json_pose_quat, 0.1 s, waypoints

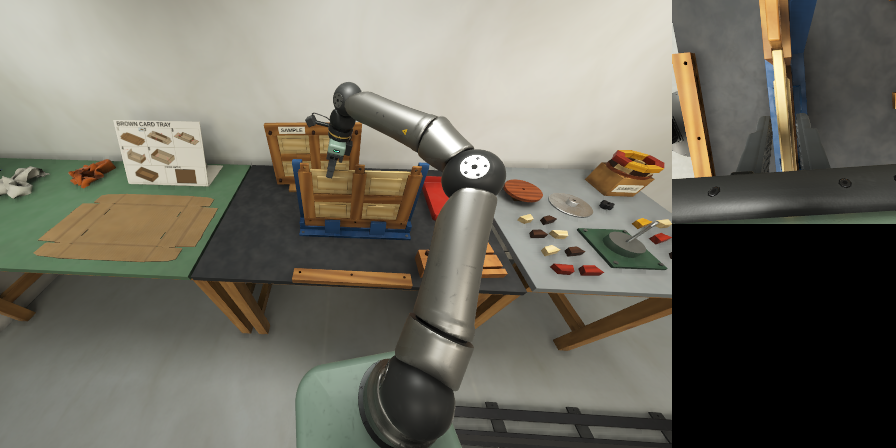R 635 57 286, 4 22 -97, 98 -21 -1, 22. Base. Head -9 47. Camera 11 137 706, 67 -11 -73, -16 -99 0
{"arm": {"position": [0.635, 0.057, 0.286], "rotation": [0.073, -0.772, -0.625, -0.086], "gripper": 0.022}, "base": [0.000, 0.000, 0.000], "head": [-0.159, 0.819]}

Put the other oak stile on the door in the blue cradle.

{"arm": {"position": [0.621, 0.059, 0.315], "rotation": [0.074, -0.770, -0.628, -0.086]}, "head": [-0.163, 0.819]}
